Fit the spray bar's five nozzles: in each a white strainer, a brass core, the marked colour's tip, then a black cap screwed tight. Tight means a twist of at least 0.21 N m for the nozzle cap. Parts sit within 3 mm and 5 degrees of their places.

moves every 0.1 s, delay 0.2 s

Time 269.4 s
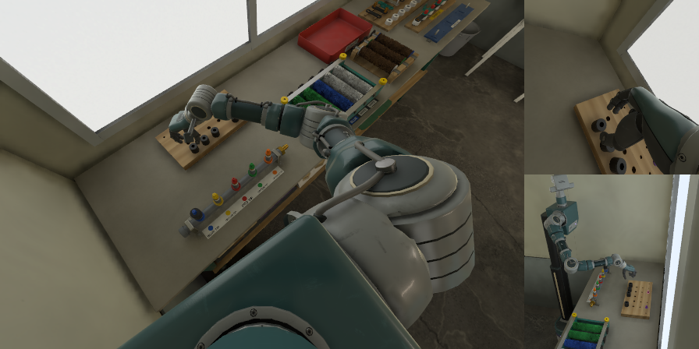C568 R436664349500600500402500518045t515517624i524577625m506577625r490540566l479539560e537607319 E466566

R500509498
R500504498
hold
hold
hold
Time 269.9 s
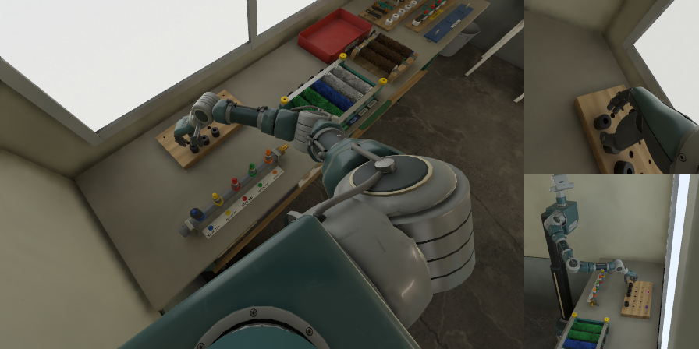C568 R436672351500600500401500516045t515517624i524577625m506577625r490540566l479539560e535608319 E466566

hold
R500498498
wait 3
R499506499
R498513500
R498516499
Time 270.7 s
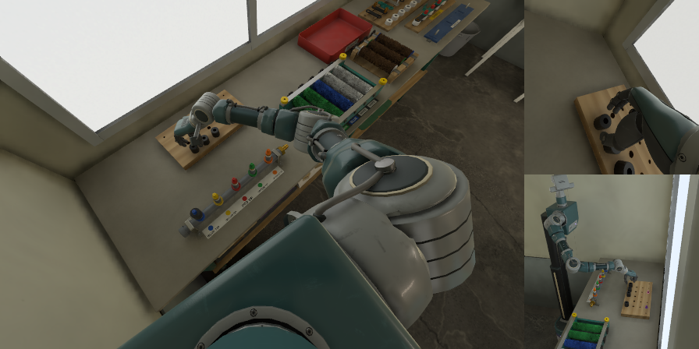C568 R436671351500600500401500516045t515517624i524577625m506577625r490540566l479539560e535608318 E466566

R499513498
R500508498
hold
hold
hold
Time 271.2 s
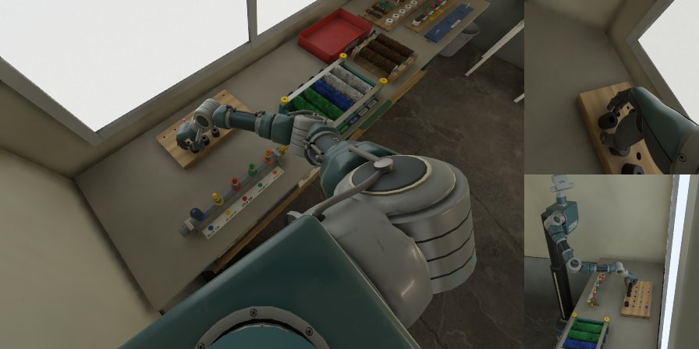C568 R435678351500600500401500516045t515517624i524577625m506577625r490540566l479539560e533610317 E466566

Rt500505500i500496500m500495500
hold
Ri500496500m500495500
Rt500504500i500496500m500495500
Ri500496500m500495500
Rt500503500i500496500m500495500
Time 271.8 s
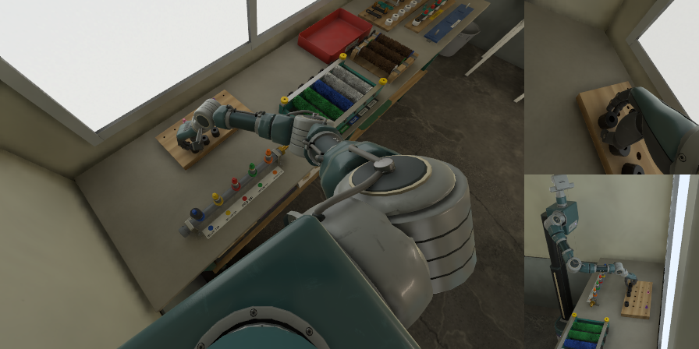C568 R435678351500600500401500516035t515522624i524572625m506571625r490540566l479539560e533610317 E466566

Rt500504500i500496500m500495500
Rt500504500i500496500m500495500
Rt500499500i500496500m500499500
Rt500503499i499500500m500498499
Rt500509498i499498499m500496498r500500499l500500499
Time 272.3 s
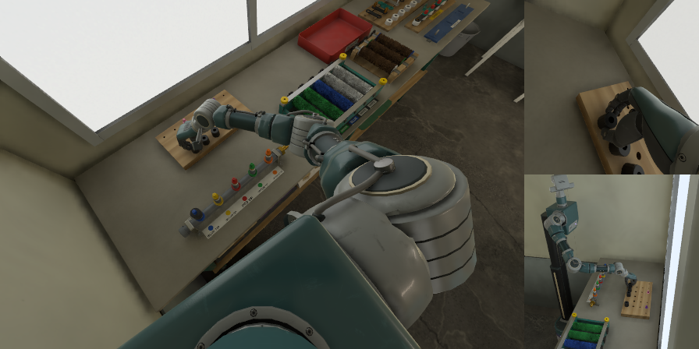C568 R435678351500600500401500516028t515523625i524566625m506565626r490540566l479539560e533610317 E466566

Rt501515497i499496499m500494498r500500497l500500497
R500495498t501515497i499494499m500493498l501500497
R500488498r500500497
R500478499i499493498m499492497r500500497l501501497
R500469498
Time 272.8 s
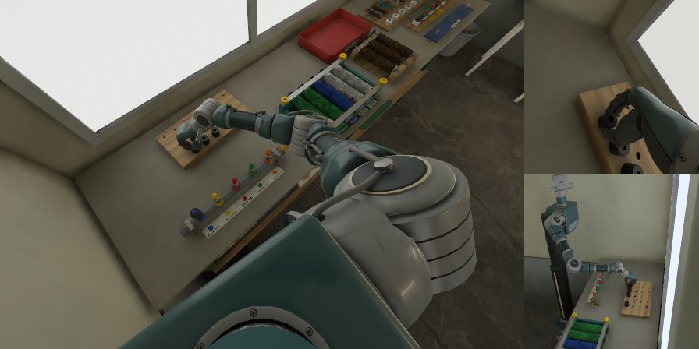C568 R436675351500600500401500516025t515526624i523567626m507565626r490540563l479539557e534609317 E466566

R502462494500498500500r500500497
R505457488500495500500r500500497l500500498
R510459478500491500500
R516470468500486500500
R520483461500483500500r499501498l500501498e525492503
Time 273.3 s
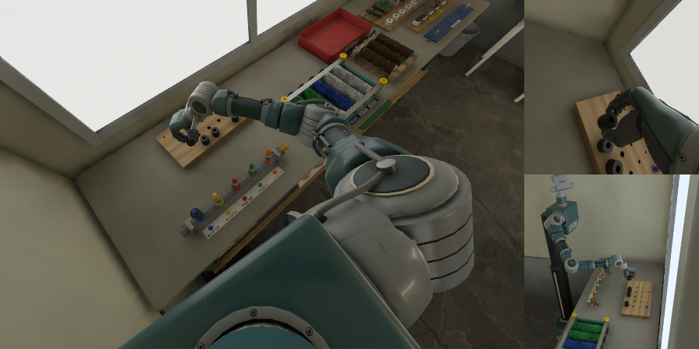C568 R438656347499600500400499509025t515526624i523567625m506565625r491540559l479540553e541604321 E466566

R521491458500483500500e524493501
R522495458499482499500
R522496458499482499500
R521496458500482500500t500514496r500502499l500501499
R521496458500482500500
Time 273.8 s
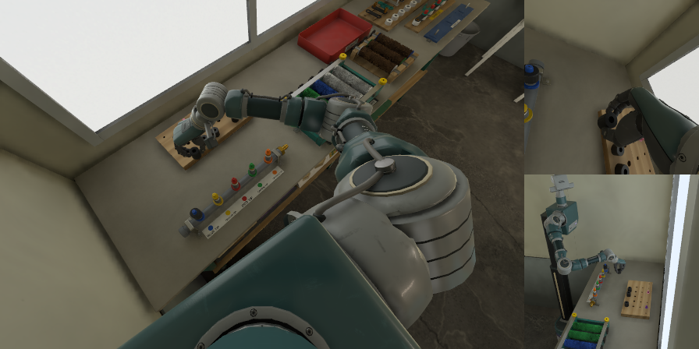C568 R449651326500600500402500478025t515526624i523567625m506565625r490541557l479541551e554601322 E466566

R521496458499482499500
R521496458499482499500
R520498460500483500500
R519502464500485500500
R515506471499488499500
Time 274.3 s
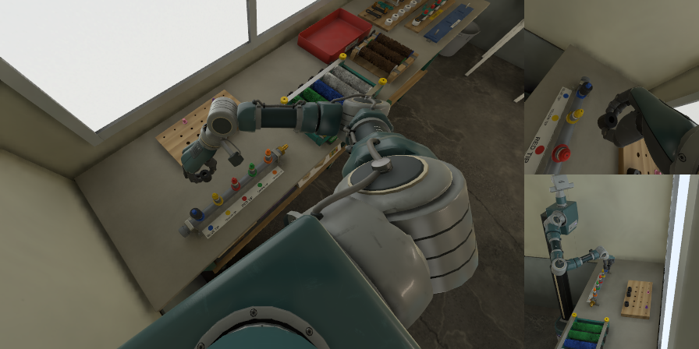C568 R461649305499600500415500448025t515526624i523567625m506565625r490543556l478542550e562599320 E466566

R509510482499493499500
R503509491500497500500
R501505496500499500500
hold
hold
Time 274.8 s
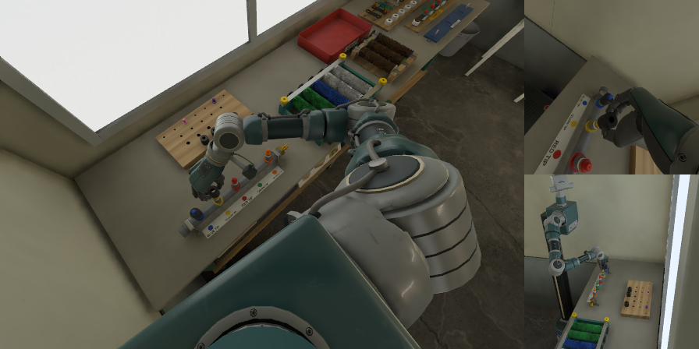C568 R465652296500600500422499438025t515526624i523567625m506565625r490543556l478542550e564600318 E466566

hold
R497503499
R496507499
R497510499
R499511499
R499511498
